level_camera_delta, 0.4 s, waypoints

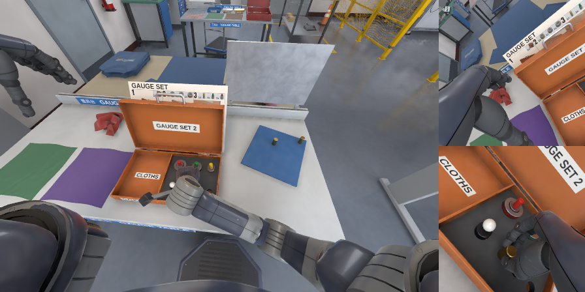R -123 556 234, -1 100 0, -23 -1 97, 12, tips 15 33 124, 25 60 125, 6 61 125, -10 43 56, -22 42 51. L -366 192 294, 0 100 0, -9 0 -100, 96, tips 15 12 123, 21 -106 124, 4 -106 125, -13 -107 122, -28 -104 102. Base. Head 5 52. Camera 606, 0 79 61, 100 0 0

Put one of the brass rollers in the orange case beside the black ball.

R500505500500500500488t502512496i499493498m500494497r500500500l501499500 L500500500500500500500
